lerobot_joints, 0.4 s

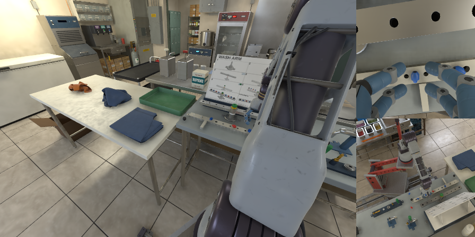R joints 62 32 101 0 48 95, 548 -495 948, -1 0 -100, -92 -40 0, 27, tips 18 -21 147, 18 22 147, -18 21 147, -18 -22 146. Torso joints 403. Base. Head -31 37. Camera 289 145 1388, 69 -41 -60, -52 -86 0
{"j1.pos": 61.8, "j2.pos": 31.7, "j3.pos": 100.6, "j4.pos": -0.3, "j5.pos": 48.0, "j6.pos": 94.8, "grip.pos": 21, "thumb_x.pos": 18.5, "thumb_y.pos": -21.2, "thumb_z.pos": 146.7, "index_x.pos": 18.4, "index_y.pos": 21.6, "index_z.pos": 146.8, "middle_x.pos": -18.4, "middle_y.pos": 21.5, "middle_z.pos": 146.8, "ring_x.pos": -18.4, "ring_y.pos": -21.6, "ring_z.pos": 146.4, "t1.pos": 402.9, "forward.pos": 0.0, "left.pos": 0.0, "turn_left.pos": 0.0, "pan.pos": -31.0, "tilt.pos": 36.9}

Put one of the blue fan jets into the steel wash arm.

{"j1.pos": 61.8, "j2.pos": 32.1, "j3.pos": 101.1, "j4.pos": -0.2, "j5.pos": 46.9, "j6.pos": 94.8, "grip.pos": 21, "thumb_x.pos": 18.5, "thumb_y.pos": -21.7, "thumb_z.pos": 147.2, "index_x.pos": 18.4, "index_y.pos": 21.7, "index_z.pos": 147.0, "middle_x.pos": -18.4, "middle_y.pos": 21.6, "middle_z.pos": 146.1, "ring_x.pos": -18.4, "ring_y.pos": -21.3, "ring_z.pos": 147.2, "t1.pos": 403.0, "forward.pos": 0.0, "left.pos": 0.0, "turn_left.pos": 0.0, "pan.pos": -31.0, "tilt.pos": 36.9}
